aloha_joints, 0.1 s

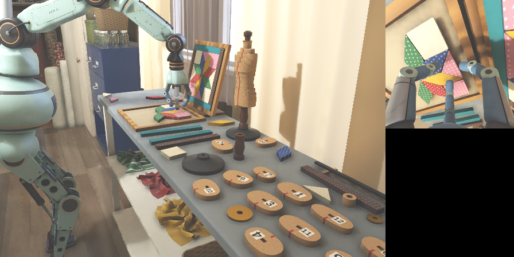R joints 30 55 67 6 52 22, 536 -318 41, 1 1 -100, 57 -82 -1, 43, tips 0 -30 147, 26 15 146, -26 15 147. Torso joints 286. Base. Camera 25 -1521 394, 41 85 -33, 90 -44 -1
[0.523, 0.968, 1.161, 0.099, 0.907, 0.384, 0.31, 0.000, -0.030, 0.147, 0.026, 0.015, 0.146, -0.026, 0.015, 0.147, 0.286, 0.000, 0.000, 0.000]

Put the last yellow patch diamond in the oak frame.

[0.538, 0.973, 1.143, 0.146, 0.937, 0.132, 0.31, 0.000, -0.029, 0.147, 0.025, 0.014, 0.146, -0.026, 0.015, 0.147, 0.286, 0.000, 0.000, 0.000]
